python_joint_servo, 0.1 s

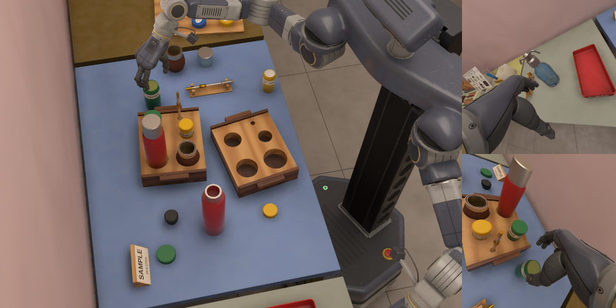R joints 90 74 -66 78 87 -76 -29, 443 -536 167, 0 1 -100, 98 18 0, 69, tips 15 5 124, 24 89 125, 6 89 125, -10 40 66, -21 39 60. L joints 65 68 -32 87 56 -103 -6, 485 461 263, 0 0 -100, -100 0 0, 96, tips 15 12 123, 21 -106 124, 4 -106 125, -13 -107 122, -28 -104 102. Torso joints 541. Base. Camera 1028 593 1657, -34 -43 -84, -80 60 1
right.servo_j([1.578, 1.293, -1.160, 1.362, 1.510, -1.325, -0.499])
right.gripper.move(0.069)
right.move_thumb(0.015, 0.005, 0.124)
right.move_index(0.024, 0.089, 0.125)
right.move_middle(0.006, 0.089, 0.125)
right.move_ring(-0.010, 0.040, 0.066)
right.move_little(-0.021, 0.039, 0.060)
left.servo_j([1.136, 1.191, -0.567, 1.513, 0.978, -1.796, -0.106])
left.gripper.move(0.096)
left.move_thumb(0.015, 0.012, 0.123)
left.move_index(0.021, -0.106, 0.124)
left.move_middle(0.004, -0.106, 0.125)
left.move_ring(-0.013, -0.107, 0.122)
left.move_little(-0.028, -0.104, 0.102)
torso.move(0.541)
base.move(0.000, 0.000, 0.000)

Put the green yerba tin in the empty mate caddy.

right.servo_j([1.549, 1.263, -1.163, 1.239, 1.500, -1.293, -0.613])
right.gripper.move(0.070)
right.move_thumb(0.015, 0.004, 0.124)
right.move_middle(0.006, 0.090, 0.125)
right.move_ring(-0.010, 0.040, 0.067)
left.servo_j([1.136, 1.190, -0.567, 1.514, 0.977, -1.796, -0.107])
